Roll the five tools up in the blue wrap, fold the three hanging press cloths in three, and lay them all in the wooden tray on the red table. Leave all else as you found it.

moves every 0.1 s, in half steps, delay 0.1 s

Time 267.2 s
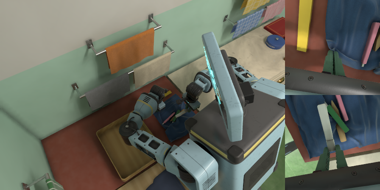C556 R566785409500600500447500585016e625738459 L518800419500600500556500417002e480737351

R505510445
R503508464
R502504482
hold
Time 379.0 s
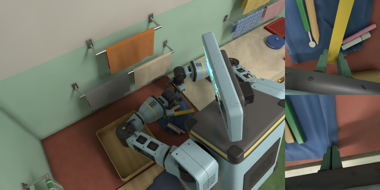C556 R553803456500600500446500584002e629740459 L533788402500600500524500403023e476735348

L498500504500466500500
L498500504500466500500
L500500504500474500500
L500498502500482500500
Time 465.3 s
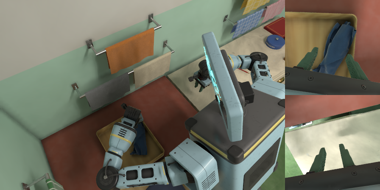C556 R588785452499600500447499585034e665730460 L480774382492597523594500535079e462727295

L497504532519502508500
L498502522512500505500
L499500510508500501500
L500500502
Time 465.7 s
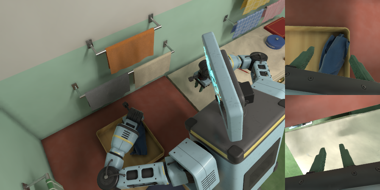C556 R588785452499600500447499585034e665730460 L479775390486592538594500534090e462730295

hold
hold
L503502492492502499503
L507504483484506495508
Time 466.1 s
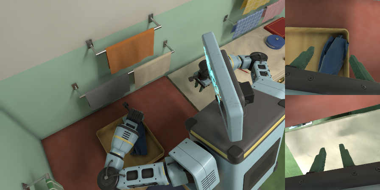C556 R588785452499600500447499585034e665730460 L479775389487592538594500534090e462729295

L510508475477508492500
L511512469473510490505
L509516469473510492500
L512520473475508492505
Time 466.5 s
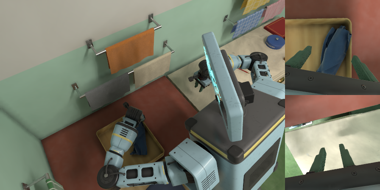C556 R588785452499600500447499585034e665730460 L481777384493597524596500529103e462729297

L510522475477506494500
L510524475480506496500
L508530477484506495500
L506534481488504497500
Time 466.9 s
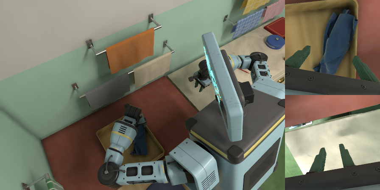C556 R588785452499600500447499585034e665730460 L483782378498600505597500523108e462731300

L505530486492502499500e500504502
L503522492494500499500e500500502
L502512496
hold
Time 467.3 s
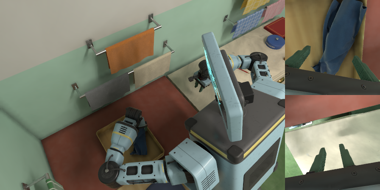C556 R588784452499600500447499585034e665729460 L484788375500600499598500522108e462731301

hold
hold
L498504500502502500500
L496510498
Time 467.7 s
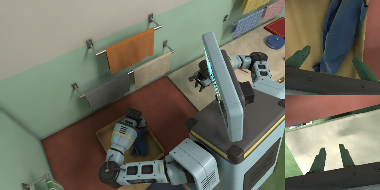C556 R588785452499600500447500585034e665730460 L484789375500600500598500521108e462732301

L496518498
L498522498
L500524500
L500522500
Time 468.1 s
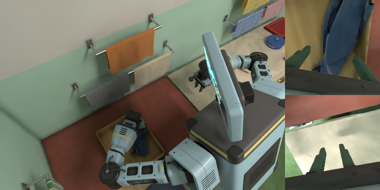C556 R588785452499600500447499585034e665730460 L484793375500600500598500521108e463733300

L500518500
L500514500
hold
hold
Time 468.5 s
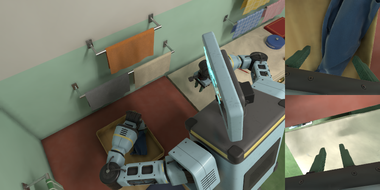C556 R588785452499600500447499585034e665730460 L484797375500600500598500521108e463735300

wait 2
L500502500
L500504500
L500506500
L500506500
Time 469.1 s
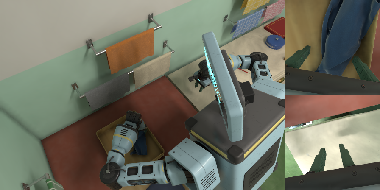C556 R588785452499600500447499585034e665730460 L484797375500600500598500521108e463735300

L500508500
L500508500
L500506500
L500506500
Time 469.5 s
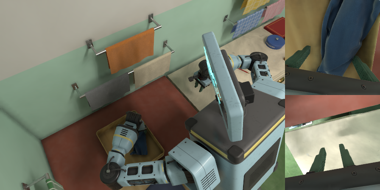C556 R588785452499600500447499585034e665730460 L484799375500600500598500521108e463735300

L500508500
L500508500
L500506500
L500506500
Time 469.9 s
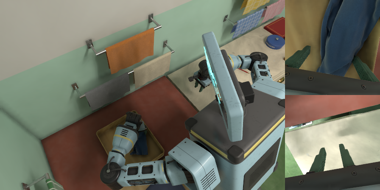C556 R588785452499600500447499585034e665730460 L484800375500600500598500521108e464736300

L500506500
L498506500
L498508500
L500508500
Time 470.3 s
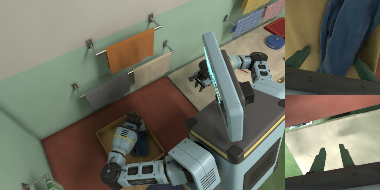C556 R588785452499600500447499585034e665730460 L484801375500600500598500521108e464736300

L502506500
L500500498
hold
hold
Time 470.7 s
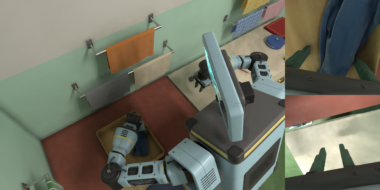C556 R588785452499600500447500585034e665730460 L484802375501600500598499521108e464737300

hold
hold
hold
hold
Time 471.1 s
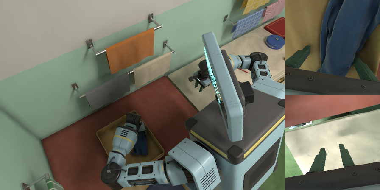C556 R588785452499600500447499585034e665730460 L483802375500600500598500521108e464737300

hold
hold
hold
L504496498
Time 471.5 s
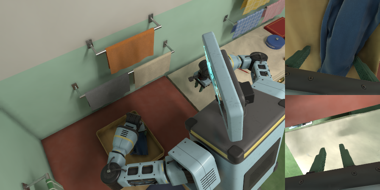C556 R588785452499600500447499585034e665730460 L483802375500600500598500521108e464737300

L505494494500500502500
L507496489
L511498485
L513500483
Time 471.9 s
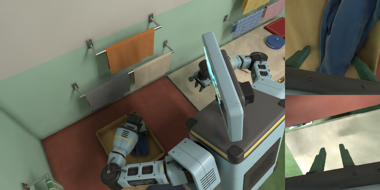C556 R588785452499600500447499585034e665730460 L485801373499600500598501521108e464736298

L512502481
L511504483
L509506489
L505508494
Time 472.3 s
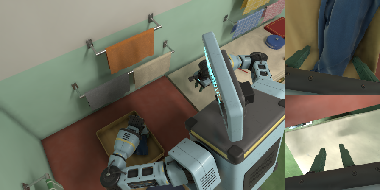C556 R588785452499600500447499585034e665730460 L487801369499600500598501521108e464736296

L502510496
hold
hold
hold
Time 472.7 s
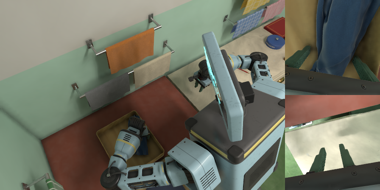C556 R588785452499600500447499585034e665730460 L488803369499600500598501521108e464737295

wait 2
L500502500
L500504500
L500506500
L500506500
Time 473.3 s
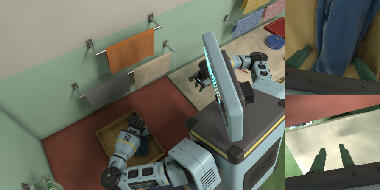C556 R588785452499600500447499585034e665730460 L488803369499600500598501521108e464737295

L500506500
L500506500
L500506500
L500500500
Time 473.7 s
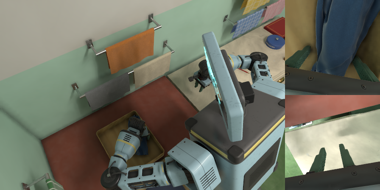C556 R588784452499600500447499585034e665729460 L488804369500600500598500521108e464737295

hold
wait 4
L498500500
L496500502
L492500503500498500497
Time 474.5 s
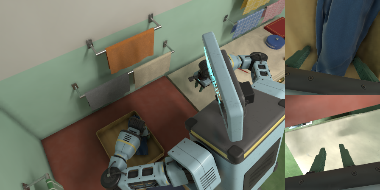C556 R588785452499600500447499585034e665730460 L488804369500600500598500521108e464737295

L490500503500498500496
L490498503
L490498505
L488500505
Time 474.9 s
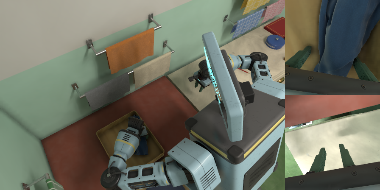C556 R588785452499600500447499585034e665730460 L486804369500600500598500521104e464737295

L490500505500500498500
L491500507
L491500507500498500497
L491500507
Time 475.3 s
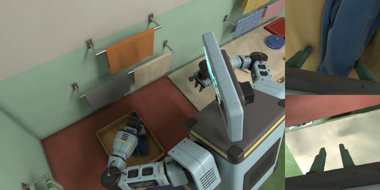C556 R588785452499600500447499585034e665730460 L483804371500600500598500522104e464737296

L493500507500498500500
L493500507500496500500
L491500509
L491500509500496500500
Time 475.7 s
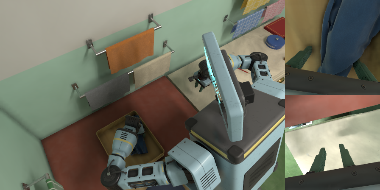C556 R588785452499600500447499585034e665730460 L482804372500600500597500524101e464737297

L493500509500496500500
L495500506
L496500504500498500500
hold
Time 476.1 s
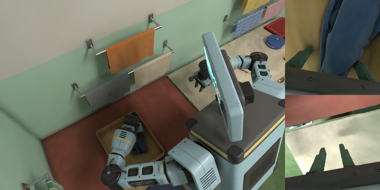C556 R588785452499600500447499585034e665730460 L480804374500600500597500526101e464737299

hold
hold
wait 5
L498500500500500500497
L496500500500500500496
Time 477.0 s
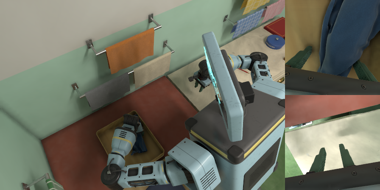C556 R588785452499600500447499585034e665730460 L480804374500600500596500526098e464737299

L496500500500500500497
hold
L500500500500500500497
hold
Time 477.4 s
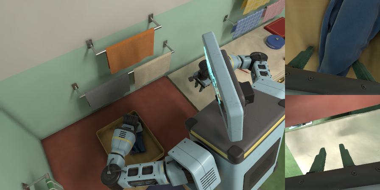C556 R588785452499600500447499585034e665730460 L480804374500600500597500526092e464737299

L500500500500500502497
hold
L500500500500500500497
hold
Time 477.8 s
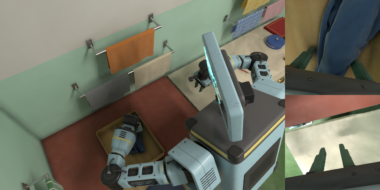C556 R588785452499600500447499585034e665730460 L480804374500600500597500526086e464737299

L498500500500500500497
hold
L500500500500498500497
hold
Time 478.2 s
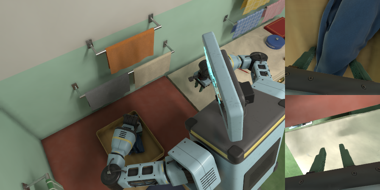C556 R588785452499600500447499585034e665730460 L479804374500600500596500526080e464737299

L500500500500500500497
hold
L500500500500500500497
hold
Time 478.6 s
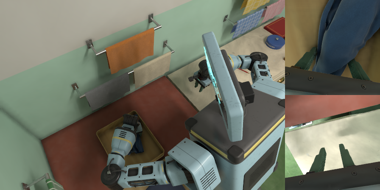C556 R588785452499600500447499585034e665730460 L480804374500600500596500527074e464737299

L500500500500500500497
hold
L500500500500500500497
hold
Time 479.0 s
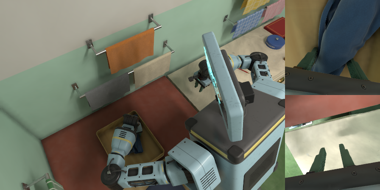C556 R588785452499600500447499585034e665730460 L480804374500600500596500527069e464737299

L500500500500500500497
hold
L500500500500500500497
hold
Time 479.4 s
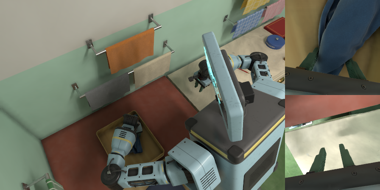C556 R588785452499600500447499585034e665730460 L480804374500600500596500527063e464737299

L500500500500500500497
hold
L500500500500500500497
hold
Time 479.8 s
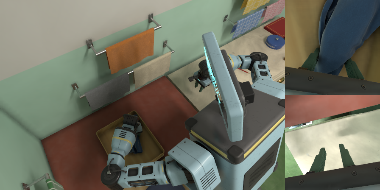C556 R588785452499600500447499585034e665730460 L480804374500600500596500527057e464737299

L500500500500500500497
hold
L500500500500500500497
hold
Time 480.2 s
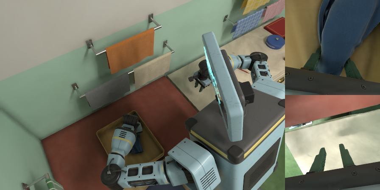C556 R588785452499600500447499585034e665730460 L480804374500600500596500527052e464737299

L500500500500500500497
hold
L500500500500500500497
hold
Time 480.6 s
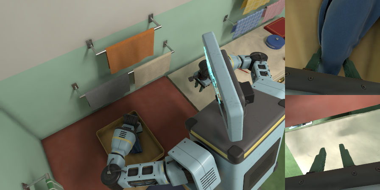C556 R588785452499600500447499585034e665730460 L480804374500600500596500527047e464737299

L498500500500500500497
hold
L500500500500500500497
hold
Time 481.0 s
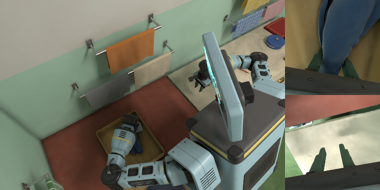C556 R588785452499600500447499585034e665730460 L479804374500600500596500526041e464737299

L500500500500500500497
hold
L500500500500500500497
hold
